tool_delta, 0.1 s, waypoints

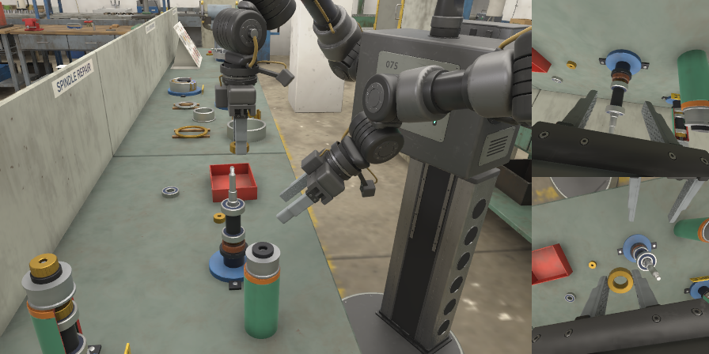R -45 285 722, -1 100 -1, 15 0 -99, 37. L 45 379 652, -70 71 7, -10 0 -99, 70. Base. Camera 1353, 1 44 90, 100 -2 0

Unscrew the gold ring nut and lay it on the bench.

R516462540501501528464 L500500500501499500500 B500500500
